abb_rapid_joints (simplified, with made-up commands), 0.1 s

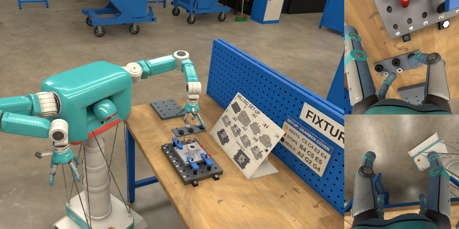R joints 124 101 -124 139 -79 73 133, 289 -359 166, -1 0 -100, -17 98 0, 126, tips 0 -73 123, 72 0 123, 0 72 123, -72 0 123. L joints 62 88 -64 117 -86 81 -47, 391 390 115, 1 -1 -100, -1 -100 1, 37, tips 0 25 112, 96 0 109, 0 -25 111, -96 0 109. Torso joints 448. Base. Camera 1200 -866 1079, -51 68 -53, 77 63 6
T_ROB_R: MoveAbsJ [123.5,101.3,-124.0,139.4,-78.5,72.9,132.6], v10, fine, tool0;
T_ROB_R: g_MoveTo 126.1;
T_ROB_R: Set_thumb [0.0,-72.6,123.2];
T_ROB_R: Set_index [72.4,0.0,123.3];
T_ROB_R: Set_middle [0.0,72.4,123.3];
T_ROB_R: Set_ring [-72.4,0.0,123.3];
T_ROB_L: MoveAbsJ [62.2,88.0,-63.6,117.0,-86.3,80.6,-46.9], v10, fine, tool0;
T_ROB_L: g_MoveTo 36.8;
T_ROB_L: Set_thumb [0.0,25.1,111.5];
T_ROB_L: Set_index [96.1,0.0,108.7];
T_ROB_L: Set_middle [0.0,-25.1,111.3];
T_ROB_L: Set_ring [-96.0,0.0,108.8];
Set_torso [447.9];
Set_base [0.0,0.0,0.0];

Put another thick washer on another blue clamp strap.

T_ROB_R: Set_thumb [0.0,-72.5,123.2];
T_ROB_R: Set_index [72.3,0.0,123.3];
T_ROB_R: Set_middle [0.0,72.3,123.3];
T_ROB_R: Set_ring [-72.3,0.0,123.3];
T_ROB_L: MoveAbsJ [55.2,97.0,-64.4,120.2,-86.5,73.4,-57.1], v400, fine, tool0;
T_ROB_L: Set_thumb [0.0,25.0,111.5];
T_ROB_L: Set_index [95.5,0.0,109.3];
T_ROB_L: Set_middle [0.0,-25.2,111.4];
T_ROB_L: Set_ring [-95.5,0.0,109.7];
